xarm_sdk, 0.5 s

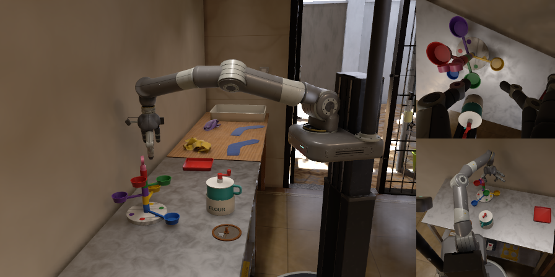R 751 -195 282, 1 0 -100, -3 -100 0, 63, tips 0 -44 176, 30 125 157, 0 41 178, -30 122 159. Base. Camera 708 1321 802, -13 -94 -30, -99 15 -2
arm.set_servo_cartesian([751.1, -195.4, 282.0, -179.9, -0.5, -1.5])
arm.set_gripper_position(349)
arm.move_thumb(0.0, -44.5, 175.8)
arm.move_index(30.3, 124.7, 156.9)
arm.move_middle(0.0, 41.4, 177.9)
arm.move_ring(-30.3, 122.4, 159.1)
base.move(0.0, 0.0, 0.0)

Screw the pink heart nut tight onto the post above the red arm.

arm.set_servo_cartesian([776.1, -129.4, 281.8, -180.2, -0.3, 11.7])
arm.move_thumb(0.0, -44.2, 175.5)
arm.move_index(30.3, 124.6, 157.0)
arm.move_middle(0.0, 40.8, 178.2)
arm.move_ring(-30.3, 125.6, 155.9)
